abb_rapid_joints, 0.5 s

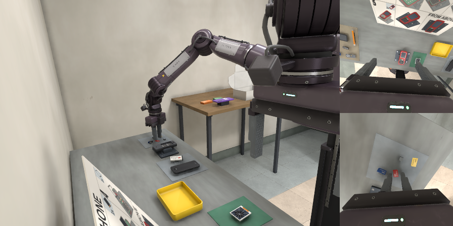R joints -33 117 -22 76 -36 34 -15, 350 -664 28, 0 0 -100, -93 -36 0, 24. L joints 133 19 -120 82 -84 41 145, 527 121 294, 0 0 -100, 0 -100 0, 110. Torso joints 730. Base. Camera 810 267 466, -48 -83 -29, -85 52 -7
T_ROB_R: MoveAbsJ [-32.8,117.1,-21.8,76.1,-36.3,33.8,-14.6], vmax, fine, tool0;
T_ROB_R: g_MoveTo 24.0;
T_ROB_L: MoveAbsJ [132.8,18.8,-119.7,81.9,-83.8,41.4,144.6], vmax, fine, tool0;
T_ROB_L: g_MoveTo 110.0;
Set_torso [730.0];
Set_base [0.0,0.0,0.0];

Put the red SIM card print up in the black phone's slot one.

T_ROB_R: MoveAbsJ [-30.3,118.1,-23.4,76.8,-37.2,34.6,-14.9], vmax, fine, tool0;
Set_base [0.0,0.1,0.0];
